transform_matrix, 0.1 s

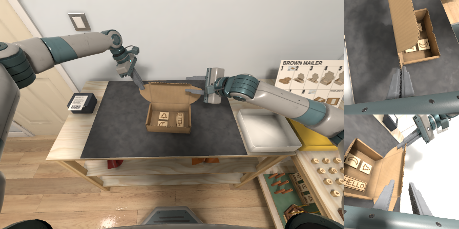R 655 -89 270, 66 57 -50, 64 -7 76, 40. L 736 144 188, -3 -35 -94, -99 12 -1, 2. Base. Head -1 52. Camera 132 -2 717, 62 -1 -79, -2 -100 0
right matrix: -0.396 0.641 0.657 0.655 0.822 -0.072 0.565 -0.089 0.410 0.764 -0.498 0.270; gripper: 0.040
left matrix: -0.119 -0.993 -0.029 0.736 -0.930 0.121 -0.346 0.144 0.347 -0.014 -0.938 0.188; gripper: 0.002
base: 0.000 0.000 0.000
head: -0.020 0.902

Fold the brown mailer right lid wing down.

right matrix: -0.274 0.793 0.544 0.660 0.857 -0.055 0.512 -0.122 0.437 0.606 -0.665 0.278
left matrix: -0.119 -0.992 -0.030 0.736 -0.932 0.123 -0.342 0.144 0.343 -0.013 -0.939 0.189; gripper: 0.000
